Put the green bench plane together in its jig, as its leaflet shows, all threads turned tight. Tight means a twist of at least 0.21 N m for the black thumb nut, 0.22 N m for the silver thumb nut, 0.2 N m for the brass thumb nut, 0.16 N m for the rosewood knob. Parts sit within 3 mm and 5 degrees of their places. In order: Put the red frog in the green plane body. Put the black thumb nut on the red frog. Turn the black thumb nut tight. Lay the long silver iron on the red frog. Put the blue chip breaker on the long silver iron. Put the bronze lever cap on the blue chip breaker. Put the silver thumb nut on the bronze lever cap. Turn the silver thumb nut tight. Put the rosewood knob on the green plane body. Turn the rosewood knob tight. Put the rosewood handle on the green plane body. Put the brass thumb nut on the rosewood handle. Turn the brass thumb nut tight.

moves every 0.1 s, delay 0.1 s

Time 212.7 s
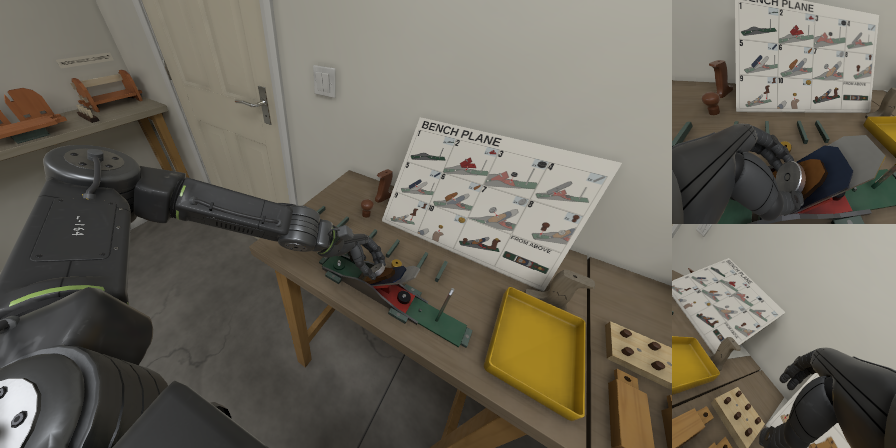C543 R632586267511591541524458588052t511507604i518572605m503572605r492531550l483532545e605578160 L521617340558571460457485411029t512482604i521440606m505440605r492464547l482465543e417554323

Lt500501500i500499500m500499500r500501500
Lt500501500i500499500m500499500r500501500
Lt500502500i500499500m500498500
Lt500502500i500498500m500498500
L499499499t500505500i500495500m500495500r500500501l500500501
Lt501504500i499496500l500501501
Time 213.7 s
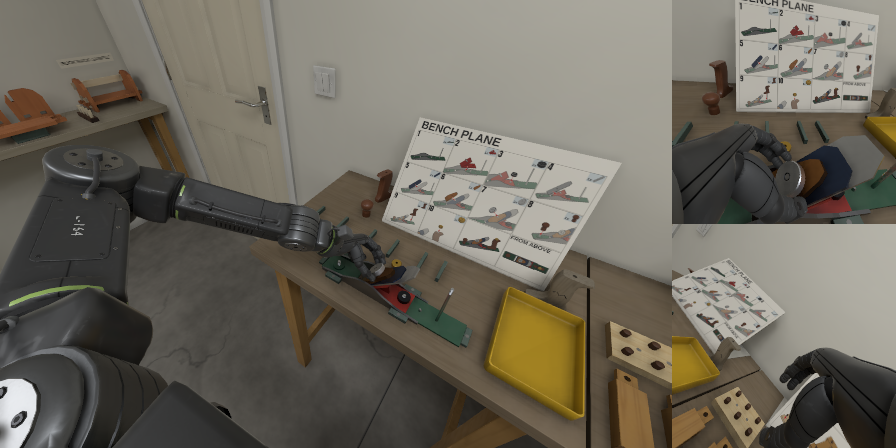C543 R632586267511591541524458588052t511507604i518572605m503572605r492531550l483532545e605578160 L521617340558571460457485411041t512488604i520434606m505434606r492466552l482467548e417554323

Ll500500502
Lr500500502
Lr500500502
Ll500500501
Lr500500501
L499499499497497502500t500499501i500501500
L499499499491490506500t500499501
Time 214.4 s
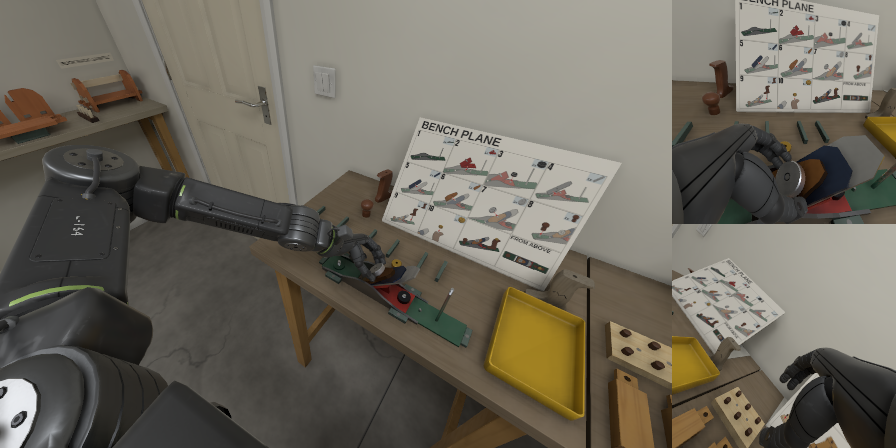C543 R632586267511591541524458588052t511507604i518572605m503572605r492531550l483532545e605578160 L521617340558571460458485411041t512488604i520434606m505434606r492466555l482467550e417554323

L500499500483479512500t500499500e515488507
L500499500474468518500
L500499500467460523500
L500499499463455526500
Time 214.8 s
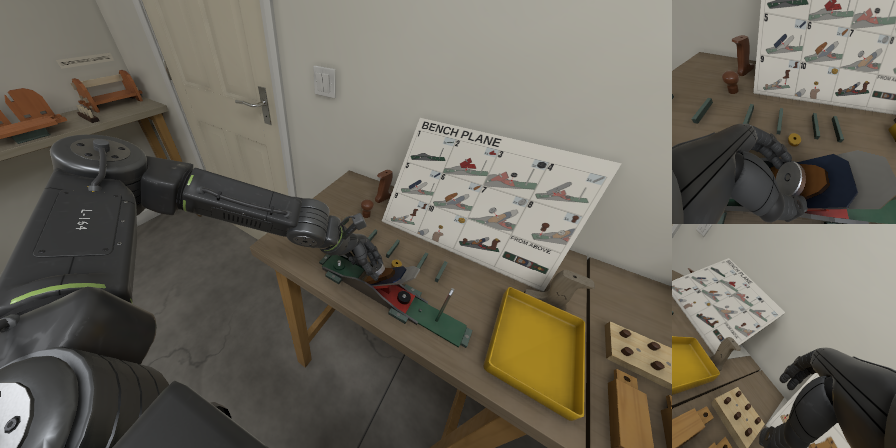C543 R632586267511591541524458587052t511507604i518572605m503572605r492531550l483532545e605578160 L521617340559570460491456410039t512486605i520435606m505434606r492466555l482467550e423550326

L500499498462454528500e545481514
L499499498462454528500
L499499498462454528500
L500499499462453527500
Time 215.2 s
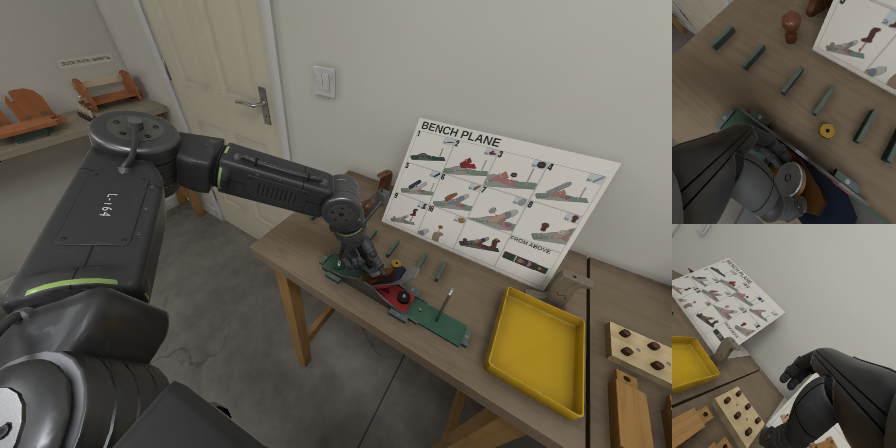C543 R632586267511591541524458588052t511507604i518572605m503572605r492531550l483532545e605578160 L521617340559571460549430448039t512487605i520435606m505434606r492466555l482467550e436545330

L500499499461453527500e546495507
L500499499461454527500e548491504
L500499499468462522500
L501498500480476514500
